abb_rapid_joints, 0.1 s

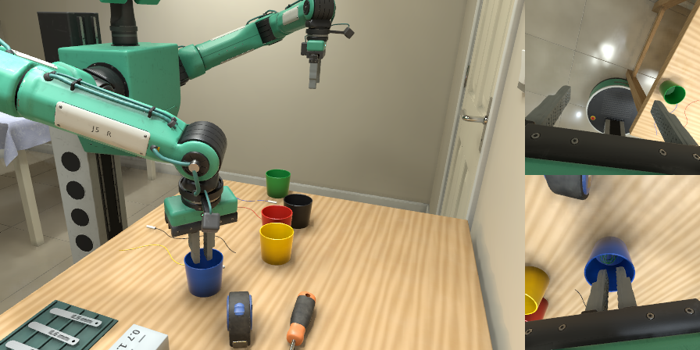R joints -23 109 7 100 117 -74 60, 470 -534 77, -10 18 -98, -78 -62 -3, 12. L joints 114 32 -93 90 111 -100 60, 593 140 288, 0 0 -100, 0 -100 0, 110. Torso joints 526. Camera 698 -1109 467, -19 91 -36, 98 21 2
T_ROB_R: MoveAbsJ [-23.0,109.3,6.8,100.1,116.8,-74.0,60.2], vmax, fine, tool0;
T_ROB_R: g_MoveTo 11.8;
T_ROB_L: MoveAbsJ [114.2,32.1,-93.0,90.5,110.7,-99.6,59.6], vmax, fine, tool0;
T_ROB_L: g_MoveTo 110.0;
Set_torso [526.4];

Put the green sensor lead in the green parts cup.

T_ROB_R: MoveAbsJ [-26.1,108.7,6.9,101.0,115.5,-70.8,60.7], vmax, fine, tool0;
